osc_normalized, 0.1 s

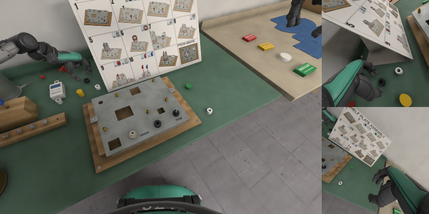R 436 -324 339, -1 -3 -100, 94 34 -2, 36, tips 15 21 125, 24 72 125, 7 72 125, -10 40 66, -21 39 59. L 630 334 45, 0 0 -100, -81 58 0, 40, tips 15 -19 124, 23 -74 125, 6 -74 125, -10 -40 66, -21 -39 60. Base. Head -2 47. Camera 138 -3 472, 58 -2 -82, -4 -100 0

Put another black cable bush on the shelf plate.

[0.000, 0.000, 0.000, 0.000, 0.000, 0.000, 0.26, 0.000, 0.000, 0.000, 0.000, 0.000, 0.000, 0.000, 0.000, 0.000, 0.000, 0.000, 0.000, 0.000, 0.000, 0.000, 0.000, -0.006, -0.047, 0.000, 0.000, 0.000, 0.17, 0.000, 0.000, 0.000, 0.000, 0.000, 0.000, 0.000, 0.000, 0.000, 0.000, 0.000, 0.000, 0.000, 0.000, 0.000, 0.000, 0.000, 0.000, 0.000, 0.000]
